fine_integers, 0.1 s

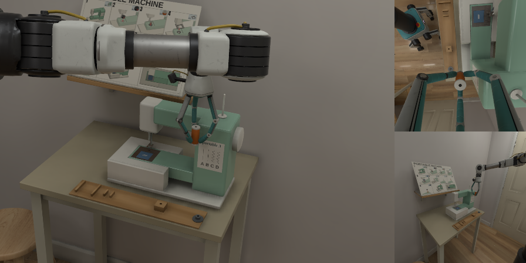R 358 -542 1041, 1 0 -100, 56 -83 0, 19, tips 0 -16 199, 14 8 199, -14 8 199. Base. Camera -945 -427 1757, 88 -8 -47, -6 -100 6
35767,-54238,104118,-30005,-9244,-101,1945,0,-1638,19857,1380,818,19880,-1387,790,19881,0,0,0

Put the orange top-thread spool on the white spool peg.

37782,-56318,110858,-30394,-7859,-96,495,0,-723,19562,183,42,19393,-187,61,19379,-6,11,-1
